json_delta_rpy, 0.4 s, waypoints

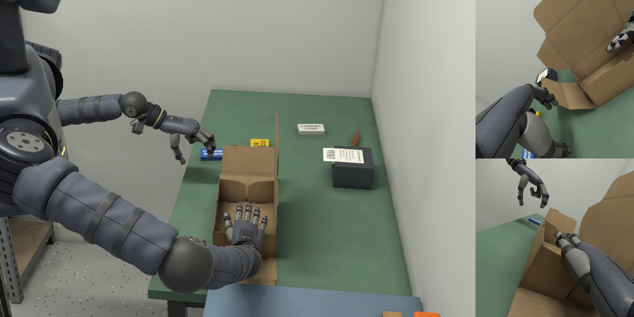R 499 12 811, -1 54 -84, 35 79 50, 29, tips 55 104 74, 27 143 96, 4 153 102, -18 145 97, -40 123 85. L 447 311 902, 35 -8 -93, -90 23 -36, 67, tips 15 -5 124, 23 -86 125, 6 -88 125, -10 -40 66, -22 -39 59. Base. Camera 240 -1197 1785, 18 84 -50, 98 -20 2

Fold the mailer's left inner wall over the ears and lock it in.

{"right": {"position": {"x": -3.8, "y": -0.8, "z": -16.5}, "rotation": {"roll": 0.6, "pitch": 1.1, "yaw": -0.2}, "thumb": {"thumb_x": 1.4, "thumb_y": -0.5, "thumb_z": 0.3}, "index": {"index_x": 0.4, "index_y": 0.6, "index_z": 0.0}, "middle": {"middle_x": 0.0, "middle_y": 0.1, "middle_z": -0.1}, "ring": {"ring_x": -0.2, "ring_y": 0.3, "ring_z": -0.1}, "little": {"little_x": 1.0, "little_y": -0.6, "little_z": 0.2}}, "left": {"position": {"x": 45.8, "y": 47.2, "z": -34.7}, "rotation": {"roll": -2.2, "pitch": -8.5, "yaw": 0.6}, "grip": 0.63, "thumb": {"thumb_x": 0.0, "thumb_y": -5.5, "thumb_z": 0.0}, "index": {"index_x": 0.1, "index_y": 2.2, "index_z": 0.0}, "middle": {"middle_x": 0.1, "middle_y": 1.9, "middle_z": 0.0}, "ring": {"ring_x": 0.0, "ring_y": -0.1, "ring_z": -0.1}, "little": {"little_x": 0.2, "little_y": 0.0, "little_z": -0.2}}}
